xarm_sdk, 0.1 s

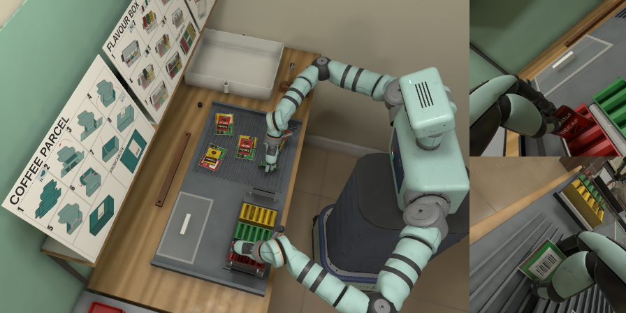R 531 -86 26, -2 -12 -99, 19 97 -12, 25, tips 14 24 103, 18 59 105, 3 64 104. L 630 299 116, 6 -14 -99, -99 11 -7, 0, tips 13 -32 104, 18 -43 106, 4 -45 105. Base. Camera 655 699 1343, 1 -52 -85, -100 -7 2
right.set_servo_cartesian([531.1, -85.5, 25.6, -172.8, 0.1, 169.0])
right.set_gripper_position(263)
right.move_thumb(13.7, 23.7, 103.0)
right.move_index(17.6, 58.7, 104.6)
right.move_middle(3.1, 63.8, 104.2)
left.set_servo_cartesian([629.9, 298.6, 115.6, -175.8, -7.8, -97.0])
left.set_gripper_position(0)
left.move_thumb(12.8, -32.1, 104.1)
left.move_index(17.5, -43.4, 105.8)
left.move_middle(3.5, -44.6, 105.3)
base.move(0.0, 0.0, 0.0)

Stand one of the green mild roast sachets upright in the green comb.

right.set_servo_cartesian([532.1, -82.1, 26.0, -171.8, -0.1, 169.0])
right.set_gripper_position(219)
right.move_thumb(12.7, 22.7, 103.0)
right.move_index(17.6, 56.7, 104.6)
right.move_middle(3.1, 58.8, 104.2)
left.set_servo_cartesian([628.9, 292.5, 103.7, -175.7, -3.9, -97.0])
left.move_thumb(14.5, -40.8, 101.3)
left.move_index(17.4, -37.3, 103.7)
left.move_middle(3.7, -42.9, 104.8)
base.move(0.1, 0.0, 0.0)
